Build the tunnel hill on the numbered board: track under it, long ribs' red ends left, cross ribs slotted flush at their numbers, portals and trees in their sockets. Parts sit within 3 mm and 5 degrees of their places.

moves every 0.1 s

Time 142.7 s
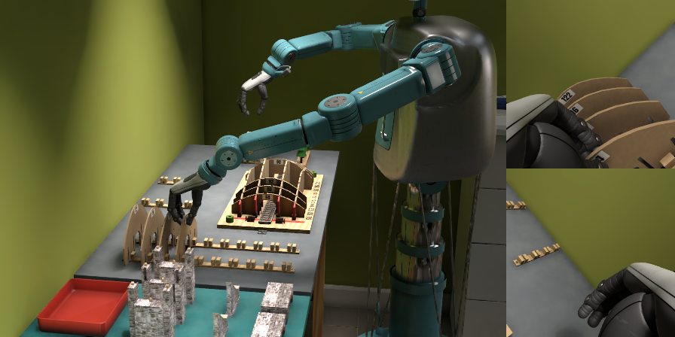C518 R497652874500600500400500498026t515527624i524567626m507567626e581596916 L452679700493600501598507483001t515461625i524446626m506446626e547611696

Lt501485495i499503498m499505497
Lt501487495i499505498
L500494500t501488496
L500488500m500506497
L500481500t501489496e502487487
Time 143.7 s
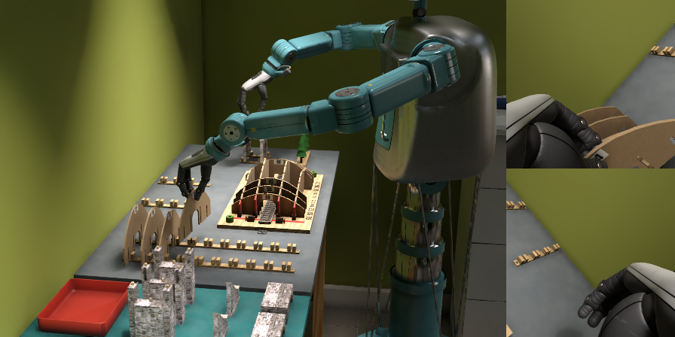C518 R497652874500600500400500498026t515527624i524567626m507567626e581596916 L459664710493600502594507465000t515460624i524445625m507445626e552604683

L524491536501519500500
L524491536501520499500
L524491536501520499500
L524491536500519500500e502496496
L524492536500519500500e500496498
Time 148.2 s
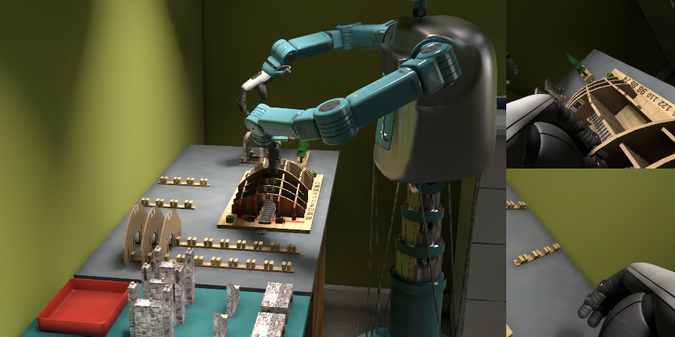C518 R497652874500600500400500498026t515527624i524567626m507567626e581596916 L510676785502600507482507402000t515460625i524445626m506445626e546616704

L500509500e501503502
L500503500e501501500
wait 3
Lt501494498i499503499m500503499
L500500500t499500500i500501500m500501500
L500499500t500501500i500499500m500499500
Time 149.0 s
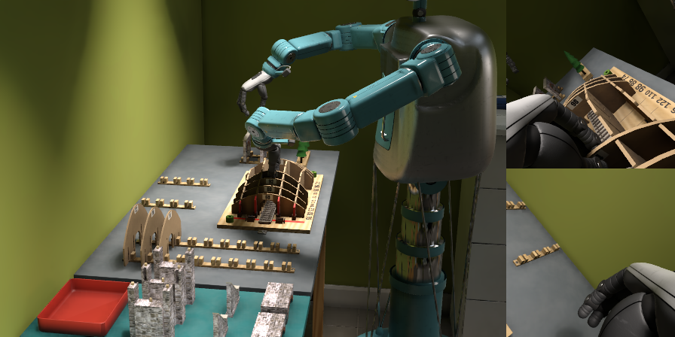C518 R497652874500600500400500498026t515527624i524567626m507567626e581596916 L510677785502600507482507402001t515461625i524445626m506445626e546617704

L500497500t500502500i500498500m500498500
L500492500t500502500i500497500m500497500
L500485500t500503500i500497500m500497500
L500477500t500507500i500494500m500494500
L499473498500499500500t500506499i500496499m500496499
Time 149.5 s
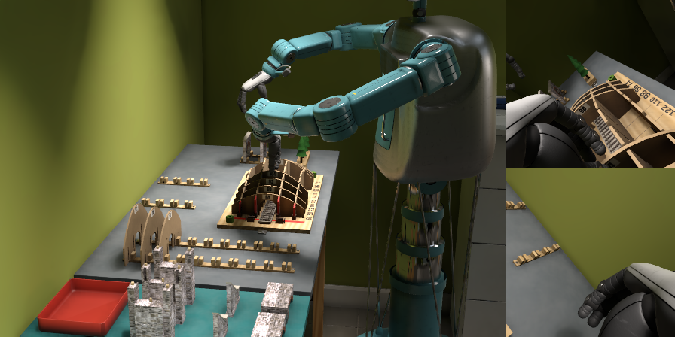C518 R497652874500600500400500498026t515527624i524567626m507567626e581596916 L510670785502600507482507402011t515466625i524440626m506439626e545614703

L497476486500493500500
L496483473500487500500i500499500e509487469
L495491464500483500500e514489464
L494498460500481500500e518493464
L494501459501481499500e521495466
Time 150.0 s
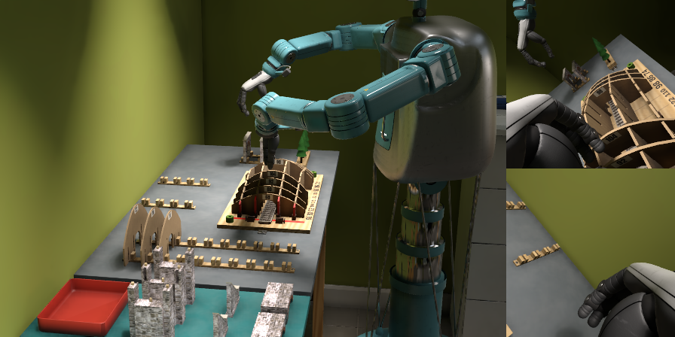C518 R497652874500600500400500498026t515527624i524567626m507567626e581596916 L507664768499600507509507401016t515469624i524438625m506438625e550608688

L494501459501481499500
L493501459500480500500
L493502460499480500500
L494502460499480500500
L494502459500481500500
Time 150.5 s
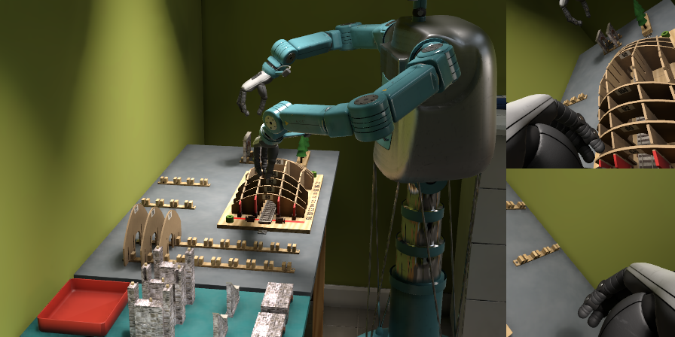C518 R497652874500600500400500498026t515527624i524567626m507567626e581596916 L504664747497600507545507411016t515469624i524438625m506438625e562605673

L494501459500481500500
L493501460500480500500
L493501460500480500500
L493501460500480500500e518492486
L493501459500481500500e516491488
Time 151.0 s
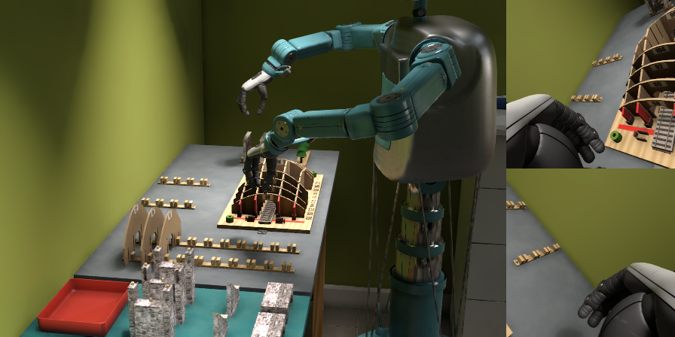C518 R497652874500600500400500498026t515527624i524567626m507567626e581596916 L500665725495600506574507433016t515469624i524438625m506438625e573602663

L494501460499481500500
L494501460499480500500
L494501460500480500500
L493501459500480500500
L493502459499480500500
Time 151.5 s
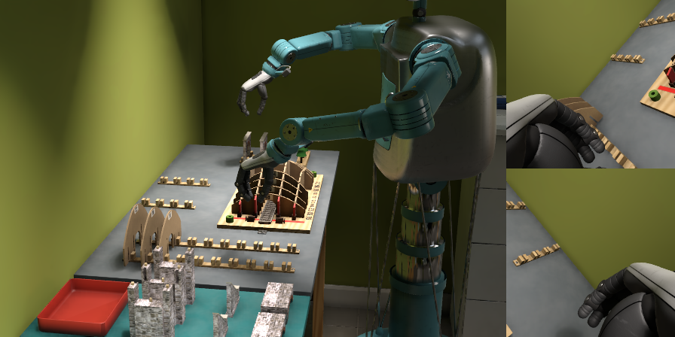C518 R497652874500600500400500498026t515527624i524567626m507567626e581596916 L496665703494600503593507464016t515469624i524438625m506438625e581600658

L493502459499481500500
L493501460500481500500
L493501459500480500500
L494501460499480500500
L494501460499480500500
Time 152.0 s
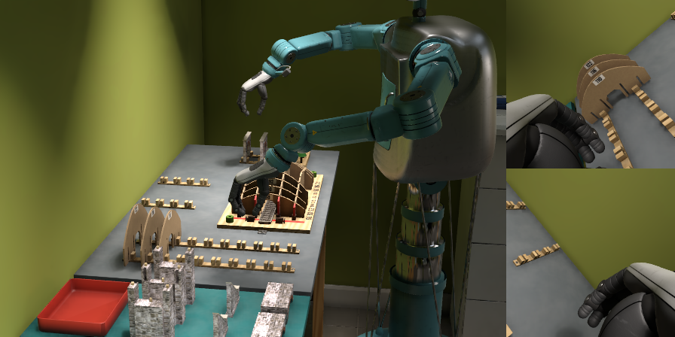C518 R497652874500600500400500498026t515527624i524567626m507567626e581596916 L492666682493600500600507499016t515469624i524438625m506438625e585599657

L493501461499481501500
L494501467499484501500
L496501476500489500500
L498500488500494500500
L499500496
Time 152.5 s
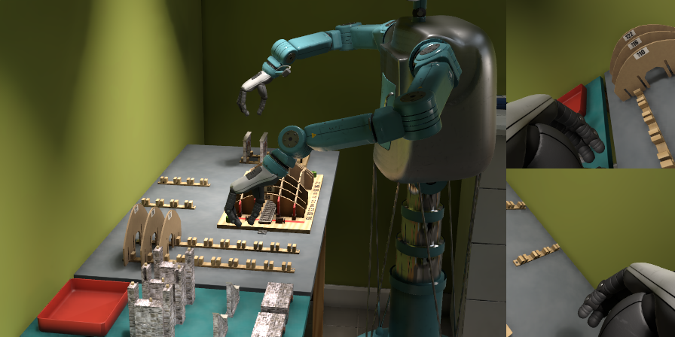C518 R497652874500600500400500498026t515527624i524567626m507567626e581596916 L490666669493600499598507520016t515469624i524438625m506438625e585600657

hold
hold
hold
B501502496
B503508484
B506516468
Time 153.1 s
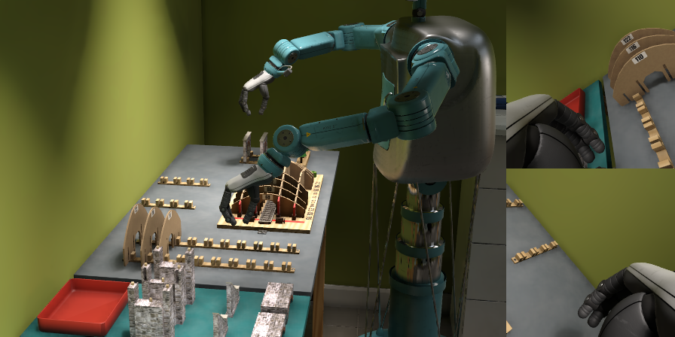C518 R499652877500600500400500501026t515527624i524567626m507567626e583596916 L485666671493600499598507517016t515469624i524438625m506438625e582600656

B510523453
B512529442
B513532436
B513532435
B513530438
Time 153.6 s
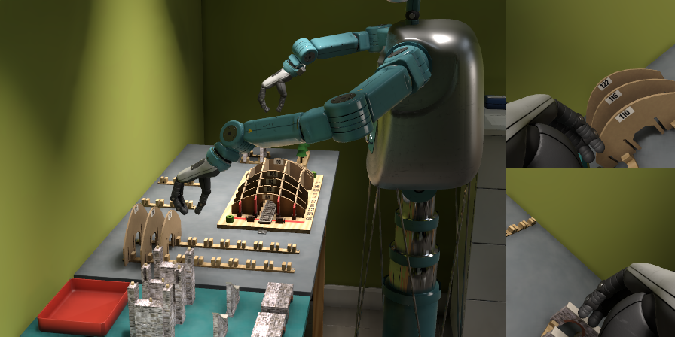C518 R515652886500600500403500524026t515527624i524567626m507567626e606596906 L454666690493600501600507494016t515469624i524438625m506438625e547600653

B511526446
B508521458
B505513473
B502505489
L501499501
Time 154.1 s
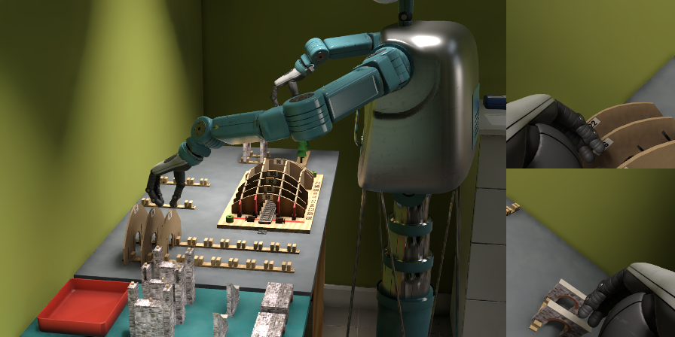C518 R524652890500600500406500535026t515527624i524567626m507567626e618596897 L441667702493600501598507482016t515469624i524438625m506438625e525600655

hold
hold
hold
hold
hold
L501511501
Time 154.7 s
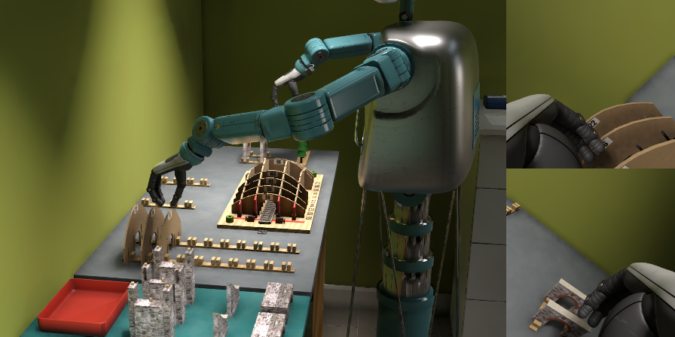C518 R524652890500600500406500535026t515527624i524567626m507567626e618596897 L441666702493600501598507482016t515469624i524438625m506438625e525600655

L502522501
L501525501
L500521501t500498500i500503500m500503500
L500513500t500496500i500505500m500505500
L501506500i500505500
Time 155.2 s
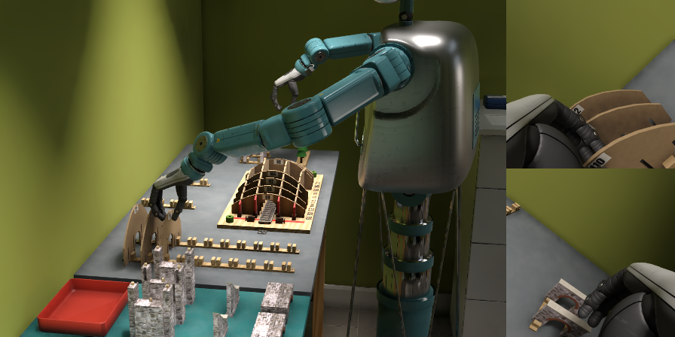C518 R524652890500600500406500535026t515527624i524567626m507567626e618596897 L442677702493600502598507482012t515467624i524440626m506440625e524604657

Lt500496500i500506500m500505500
Lt500496500i500506500m500505500
Li500506500m500505500
Lt500496500i500505499m500505500
Lt500498499i500502499m500501499
